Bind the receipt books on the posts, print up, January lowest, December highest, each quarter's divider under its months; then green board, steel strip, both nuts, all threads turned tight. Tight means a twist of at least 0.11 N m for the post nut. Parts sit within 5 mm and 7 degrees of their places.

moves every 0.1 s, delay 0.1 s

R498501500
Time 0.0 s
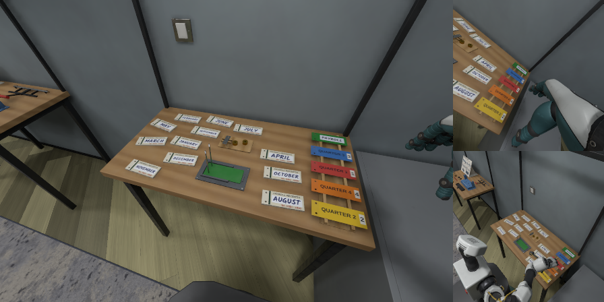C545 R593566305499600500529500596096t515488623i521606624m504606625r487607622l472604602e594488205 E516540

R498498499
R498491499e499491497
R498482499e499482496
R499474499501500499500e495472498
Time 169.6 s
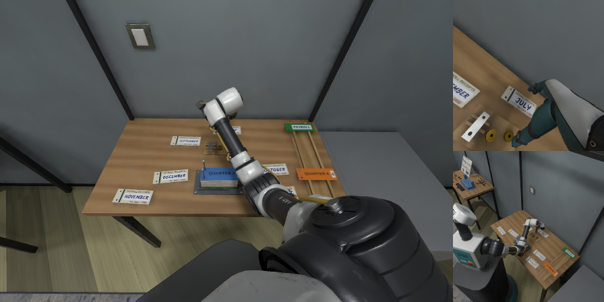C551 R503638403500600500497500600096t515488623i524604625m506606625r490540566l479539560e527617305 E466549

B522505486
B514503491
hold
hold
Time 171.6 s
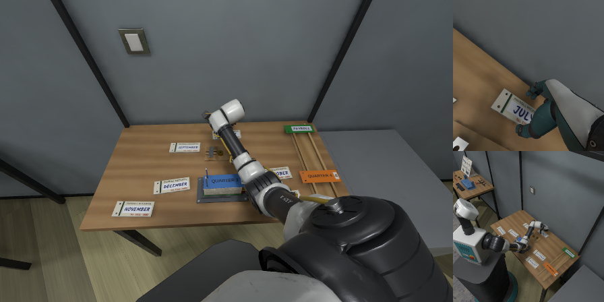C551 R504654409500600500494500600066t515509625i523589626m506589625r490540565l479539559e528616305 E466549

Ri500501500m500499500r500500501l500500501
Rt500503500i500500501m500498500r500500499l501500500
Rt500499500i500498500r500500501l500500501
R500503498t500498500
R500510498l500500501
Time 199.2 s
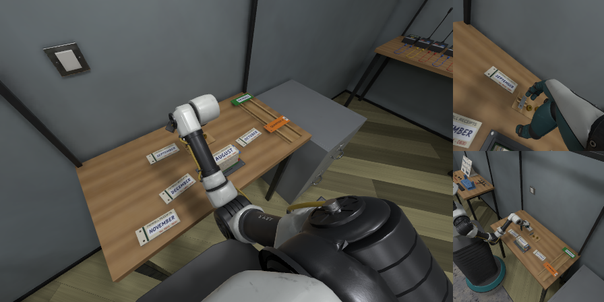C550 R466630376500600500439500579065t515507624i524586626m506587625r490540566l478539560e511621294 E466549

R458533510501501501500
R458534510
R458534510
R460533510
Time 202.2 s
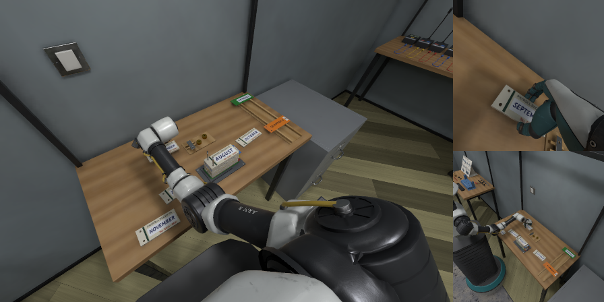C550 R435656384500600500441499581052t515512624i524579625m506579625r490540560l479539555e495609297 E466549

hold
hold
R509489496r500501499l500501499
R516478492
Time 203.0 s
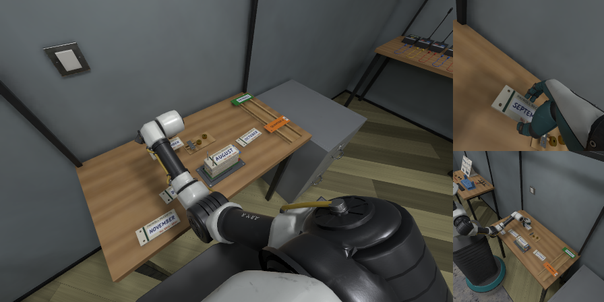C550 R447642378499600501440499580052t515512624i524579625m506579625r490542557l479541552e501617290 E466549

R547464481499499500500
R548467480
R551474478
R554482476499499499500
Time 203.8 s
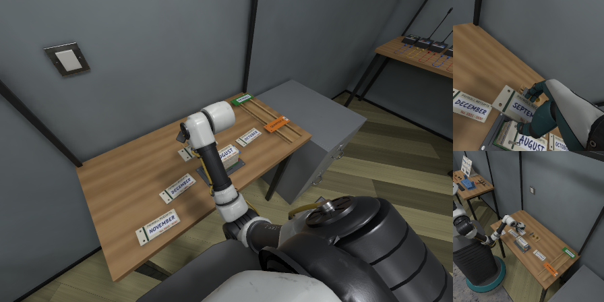C550 R485624360499600501439499579052t515512624i524579625m506579625r490542557l478541551e530629286 E466549

R519511494
R509511498
R503509501
R502509501
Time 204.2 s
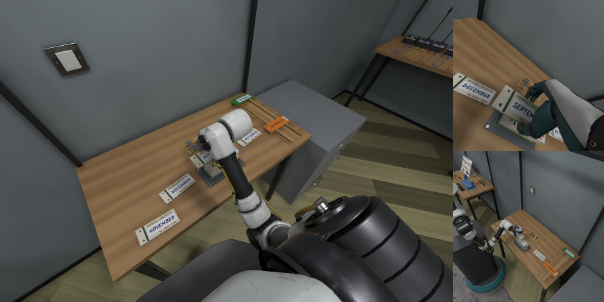C550 R491628357500600501438499579052t515512624i524579625m506579625r490542557l478541551e537631284 E466549

R503508500
R503506500
hold
hold
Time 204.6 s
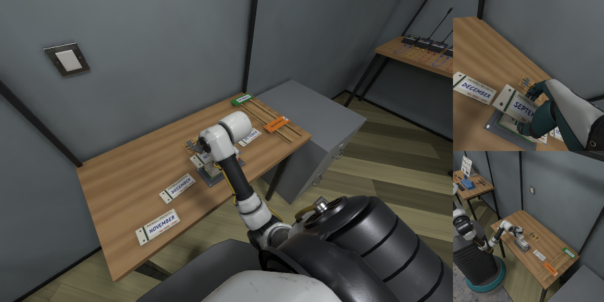C550 R491629358500600501438499579052t515512624i524579625m506579625r490542557l478541551e537631284 E466549

R503497501t500512499i500495500m500495500
R505491502t500513499r500501499
R513490510i500494499m500494499
R524495518l500501499
R533499525500501501500
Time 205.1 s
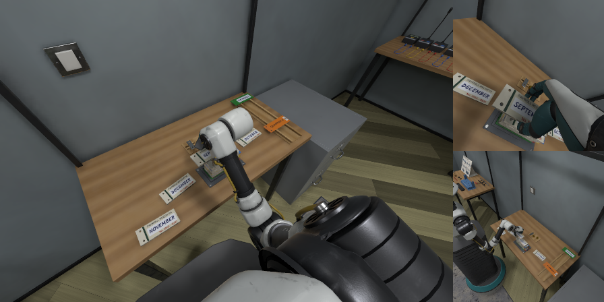C550 R494626360500600500438500579052t514512624i524579626m506579625r490543556l478541551e545629290 E466549

R535501527
R531501523
R523501516
R513501508
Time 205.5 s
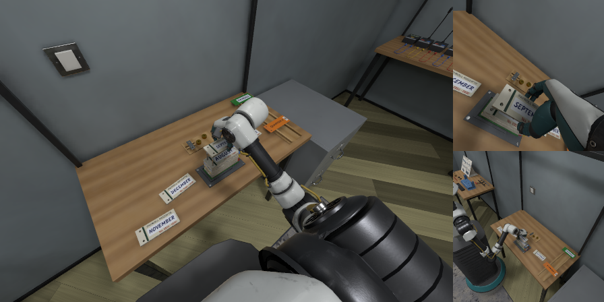C550 R505626369499600500439500579052t514512624i524579625m506579625r490543556l478542551e568620298 E466549

hold
hold
hold
R499502497501501500500
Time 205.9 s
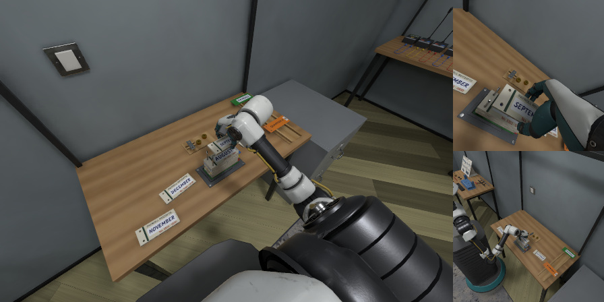C550 R506626370499600500439500579052t514512624i524579625m506579625r490543556l478542551e570619298 E466549

R495503494502501499500t502513499i499494500
R491503492502501498500
R491502492502501498500
R495504495
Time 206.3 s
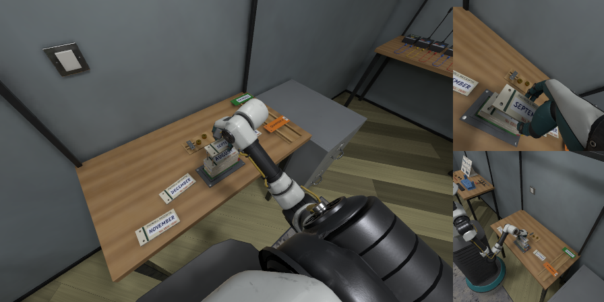C550 R502627368501600502440499580052t515512625i524579626m506579625r490543556l478542551e559625294 E466549

R501506498
R504508500
R504508500
R503506500
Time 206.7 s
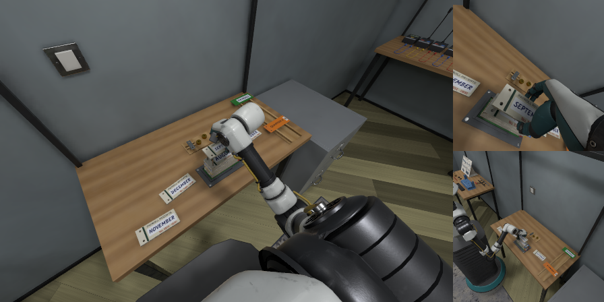C550 R501629367502600502440499580052t515512625i524579626m506579625r490543556l478542551e557626292 E466549

hold
hold
R503499501501500499500
R504497500502499498500
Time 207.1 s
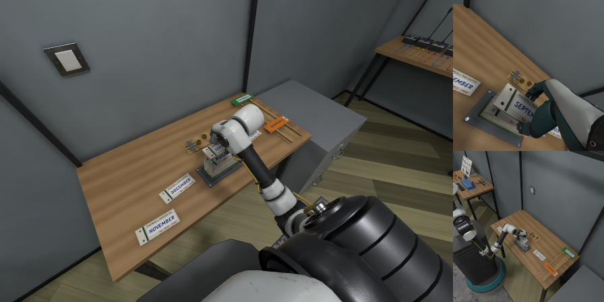C550 R501629367502600503440499580052t515512625i524579626m506579625r490543556l478542551e556626292 E466549

R504498500
R504501500
R503504500
R503504500
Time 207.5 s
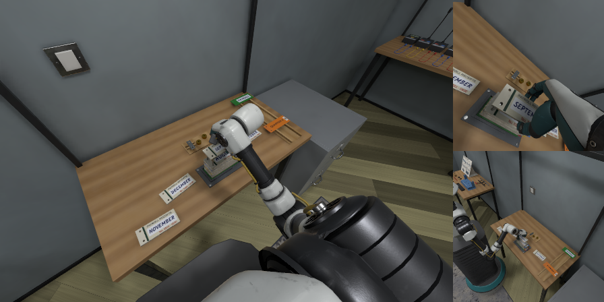C550 R502629367503600504439499579052t515512625i524579626m506579625r490543556l478542551e556626292 E466549

hold
R503502501
hold
hold
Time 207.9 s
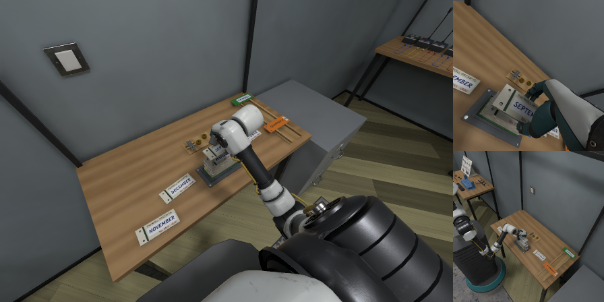C550 R502630367504600504439499579052t515512625i524579626m506579625r490543556l478542551e555627292 E466549

R503500500
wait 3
Rt500513499
hold
hold
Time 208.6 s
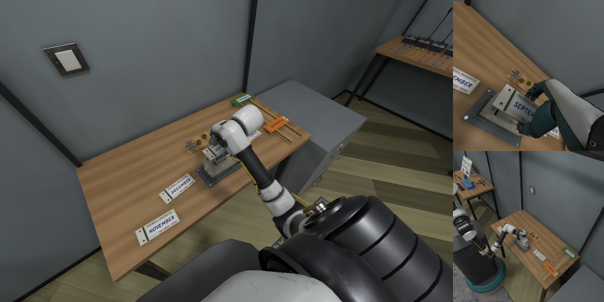C550 R502630367503600504439499579052t515512625i524579626m506579625r490543556l478542551e555627292 E466549

R504506500499500501500
R504510501499500502500
R504510501499500502500
hold
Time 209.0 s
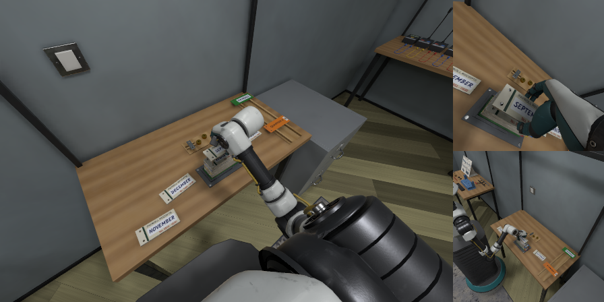C550 R502632367502600503439499579052t515512625i524579626m506579625r490543556l478542551e558626291 E466549

hold
hold
hold
hold
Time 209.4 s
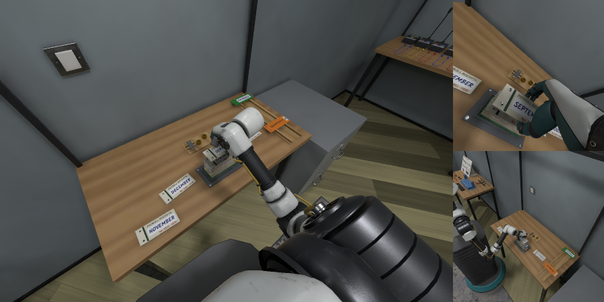C550 R502632367501600503439499579052t515512625i524579626m506579625r490543556l478542551e558626291 E466549

hold
R503501501
hold
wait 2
R503510500
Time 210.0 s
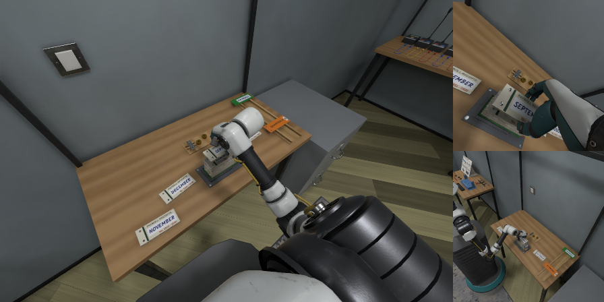C550 R502632367501600503439499579052t515512625i524579626m506579625r490543556l478542551e558626291 E466549

R503519500
R503524500499500501500
R503521500t500510499i500495499m500495499
R503514500t500503500i500498500m500498500
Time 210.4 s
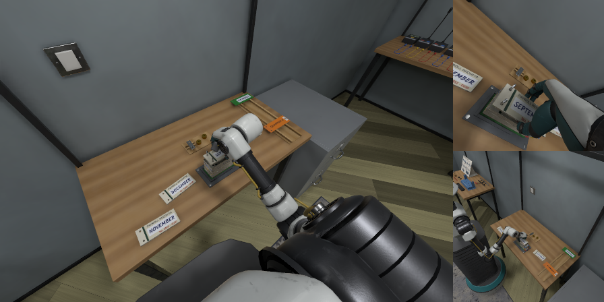C550 R502640367501600502439499579052t515512625i524579626m507579625r490543556l478542551e558628287 E466549

R502507500t500499500i500501500m500501500
Rt500497500i500503500m500503500
Rt500495500i500505500m500505500
Rt500494500i500507500m500506500r500498504l500498503
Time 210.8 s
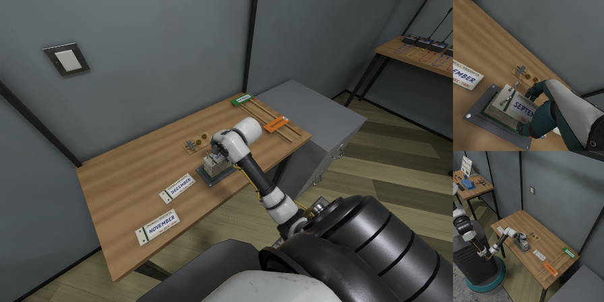C550 R502642367501600502439499579058t515509625i524582626m507582625r490543556l478542551e558628287 E466549

Rt500497500r500499504l500499503
Rt500500499i499502500r500498507l501498506
R503496500t500501500l501499503
R504486501t500501500r500500504
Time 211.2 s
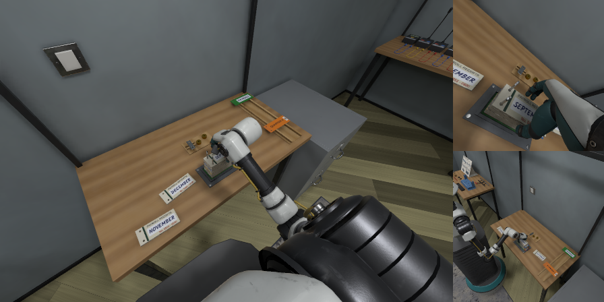C550 R502641367501600502439499579065t515507624i524586626m507586625r490541562l478540556e558628287 E466549

R513481506500502500500r500500502l500500502
R528483513500505501500r500500502
R538489516500506501500r500500502
R535493515500504501500r500500502l500500502
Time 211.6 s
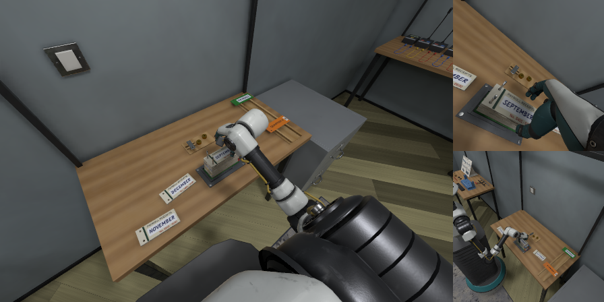C550 R510634371500600502443499582064t515507625i523586626m507586625r490541565l478540558e572621293 E466549

R523496509500502501500
R512499504l501500501
R505500501500501500500l501499501
hold
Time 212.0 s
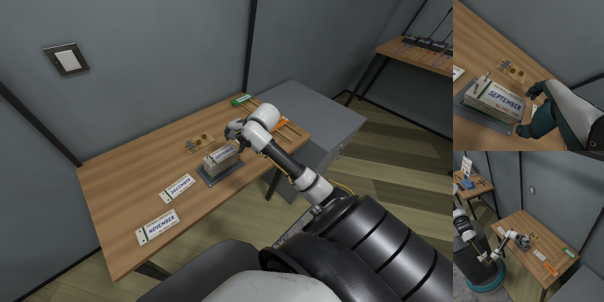C550 R515633374500600501445499583064t515507625i523586626m507586625r490541566l479539559e581614296 E466549

hold
R504501499
Rt500498500i500503500m500501500r500499501
Rt500492500i499509500m499506500r500496511l501499504
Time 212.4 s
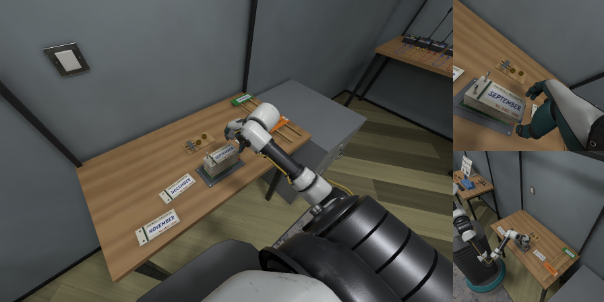C550 R515633373500600501445499584065t515507625i523587626m507586625r490540567l479539560e581615296 E466549

Rt500486500i498514500m498513501r498511540l501500525
Rt500484499i498513499m498517500r495546553l497524545
Rt500488498i498508499m498514499r497565541l491557540
Ri499506498m499508499r499554516l492560519
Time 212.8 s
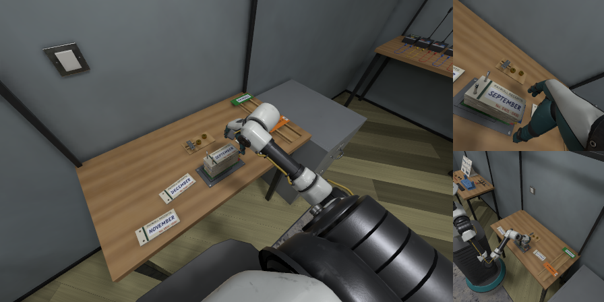C550 R515633374500600501445499584096t515490624i521602625m505603626r486577622l476560606e581615296 E466549

Rr502524501l497538500
Rr501511498l500515494
Rl500508496
hold
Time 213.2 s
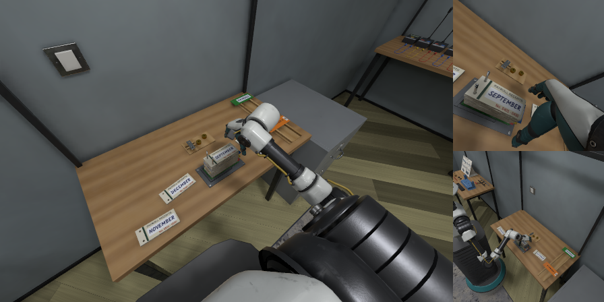C550 R515633374500600501445499584096t514488623i521602625m504606625r487606622l473599605e580615296 E466549

B497497504
B493492509
R504501500 B488487515
B483483521
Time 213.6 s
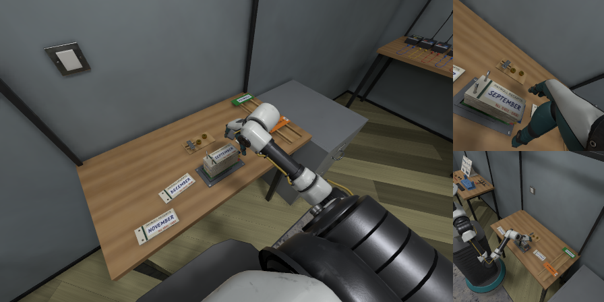C550 R514633373500600501445499584096t514488623i521602625m504606625r487607621l472604602e578615295 E466549

B479479526
B476475529
B476473531
R496501500 B474470534
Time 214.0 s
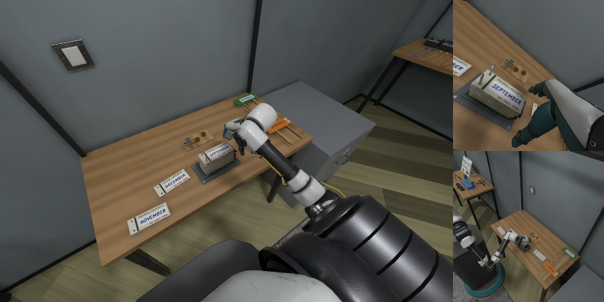C550 R511633374500600502445499584096t514488623i521602625m504606625r487607621l472604602e571618296 E466549

B473467538
B470464540
B468462543
B467462543
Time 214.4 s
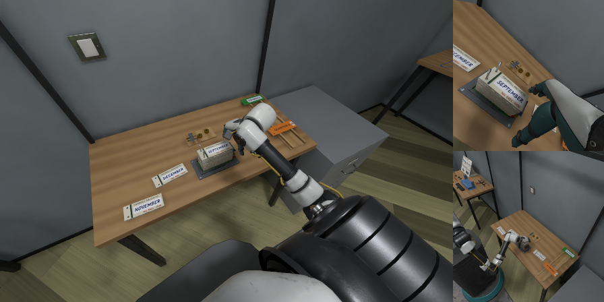C550 R511634374500600501445499584096t514488623i521602625m504606625r487607621l472604602e571618295 E466549

B467463543
B467464542
B468464542
B470466540
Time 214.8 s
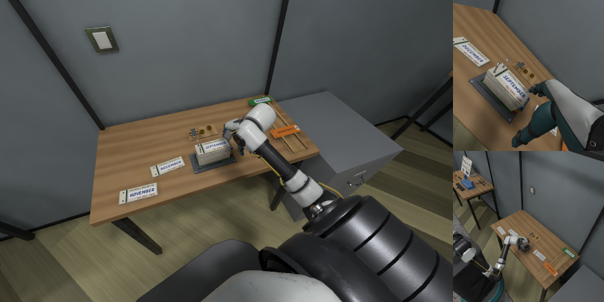C550 R511633374500600502445499584096t514488623i521602625m504606625r487607621l472604602e570618296 E466549

B472467538
B474470535
R498501500 B476474531
B479478526
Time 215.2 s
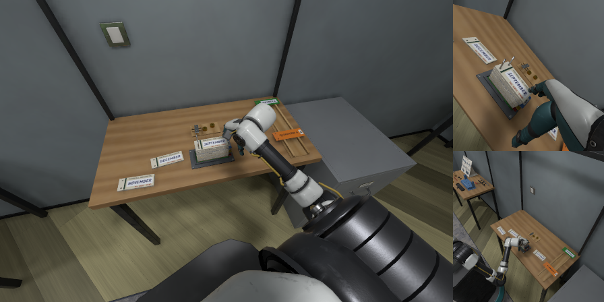C550 R511633373500600501445499584096t514488623i521602625m504606625r487607621l472604602e569618295 E466549

B483482521
B487486516
B491491512
B496495506
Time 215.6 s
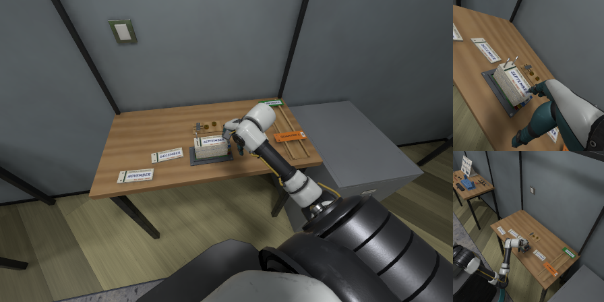C550 R510633373500600502445499584096t514488623i521602625m504606625r487607621l472604602e569619295 E466549

hold
hold
hold
hold
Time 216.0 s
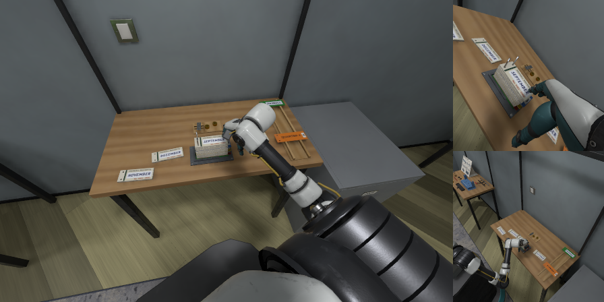C550 R511633373500600501445499584096t514488623i521602625m504606625r487607621l472604602e570619295 E466549

hold
R508502506500502500500t501512501i500495500m500493500r500493500l501495503
R517504513500503501500t501516501i500490500m500488500r500488500l501491505
R529507522500505501500t500515501m500488500r500488500
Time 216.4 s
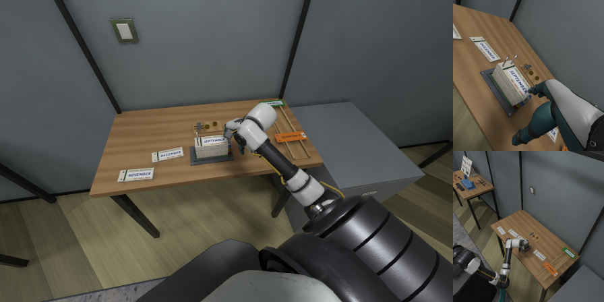C550 R514634376500600501447499585086t515498624i520596627m504600625r487600622l472600605e574616296 E466549

R537509527500506501500t500506500i501495498m500488500r500489500l500491504
R540510529499507501500t500503500i500500499m500495500r500495500
R542510529499508501500i500497500m500496500r500496500
R542510527500508501500t500506500m500501500r500498500
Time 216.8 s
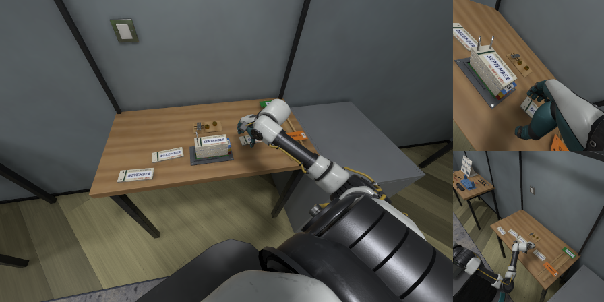C550 R530638387498600500455499589071t515505624i521591625m504590625r488591621l472591609e587602300 E466549

R544510526500508501500t500501500m500498500
R545511524500507501500
R545511522500507501500
R546512521500508501500
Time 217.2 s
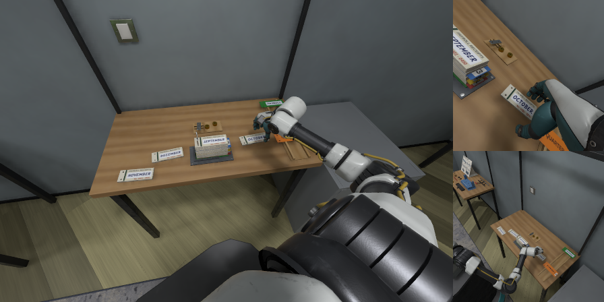C550 R548642397496600500464499593068t515506624i521589626m504588625r488589622l472591609e595592302 E466549

R546512520500508501500
R547512518499507501500
R548512516499507501500
R549512513500508501500
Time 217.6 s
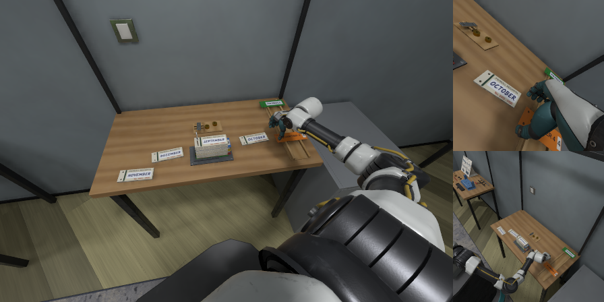C550 R567647404494600499474500597068t515506624i521589626m504588625r488589622l472591609e596588304 E466549

R548513510500508500500
R540510508500506500500
R529508506500504500500
R515504502500502500500
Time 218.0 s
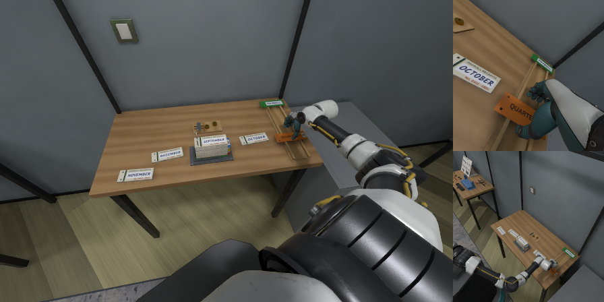C550 R584651408493600499483500599068t515506624i521589626m504588625r488589622l472591609e594588305 E466549

hold
hold
hold
R499501499
R499501499
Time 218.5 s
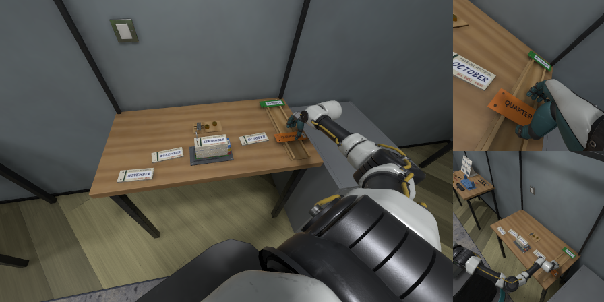C550 R585651408493600499484500599068t515506624i521589626m504588625r488589622l472591609e594588306 E466549

hold
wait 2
R498499498
R496498498
hold
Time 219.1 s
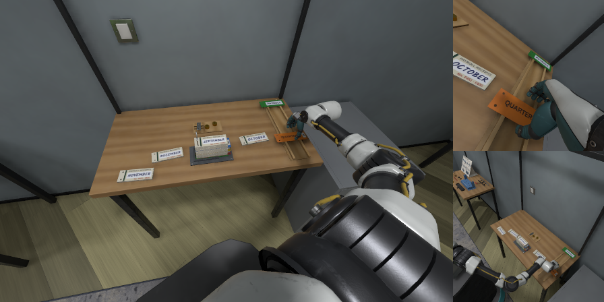C550 R585651408493600499484500599068t515506624i521589626m504588625r488589622l472591609e594588305 E466549

hold
hold
R500509499500501500500
R501517499
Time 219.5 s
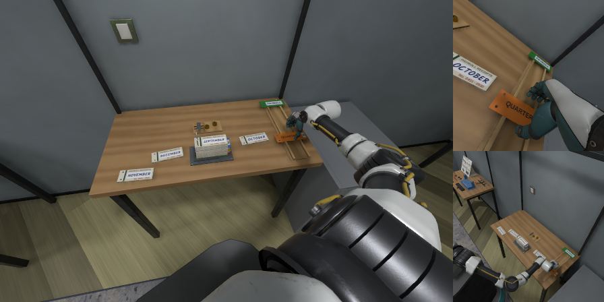C550 R585651408493600499484500599068t515506624i521589626m504588625r488589622l472591609e594589305 E466549

R500521499
R499517500t500505500i500495500m500494500r500494500l500495501
R499511499i500489500m500489500r500489500l500489501
R499505499500500500500t500505500m500494500r500490500
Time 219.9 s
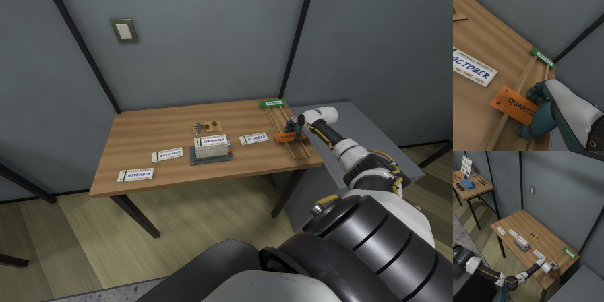C550 R585658408493600499484500599063t515508624i521586626m504585625r488586622l472587610e589594306 E466549

Rt500505500i500496500m500495500r500495500l500497499
R499500499t499500500m500499500r500497500l500498499
Rt500503500i500498500r500495500l500496500
Rl500496500
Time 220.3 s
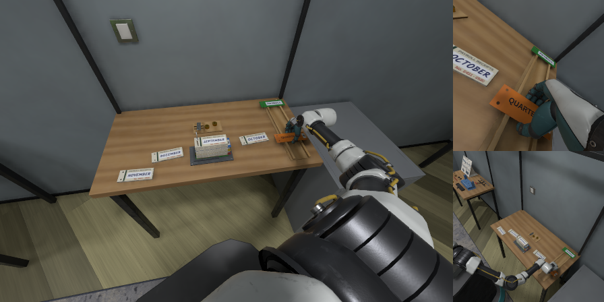C550 R585659409493600499484500599055t515510624i521580626m504580626r488578622l472580609e589594306 E466549

Rt500504500m500498500r500499500l500497500
Rt499505500i500498500r500499500l500498500
R499496499
R499492498r500499500
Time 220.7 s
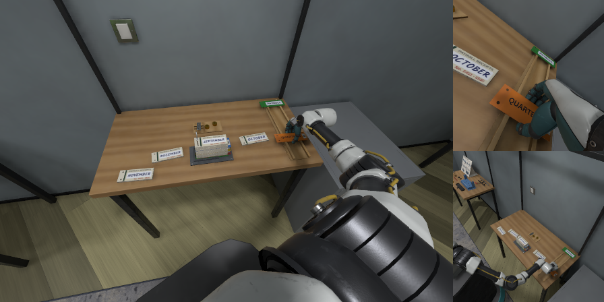C550 R585659409493600499484500599054t515510624i521579626m504579626r487577622l472576609e589594306 E466549

R499486498t500504500
R499484498
R499488499
R499495499
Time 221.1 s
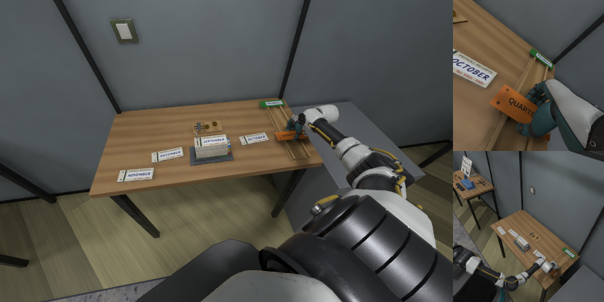C550 R585653408493600499484500599054t515510624i521579626m504579626r487577622l472575609e593590306 E466549

hold
hold
R488495496
R475490493
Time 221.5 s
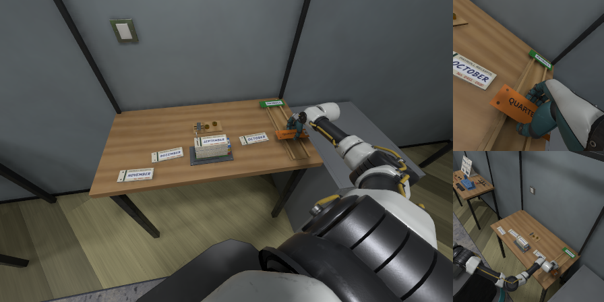C550 R584652408493600499484500599054t515510624i521579626m504579626r487577622l472575609e593589305 E466549

R460485489500499500500
R450483486
R445482485
R444483485
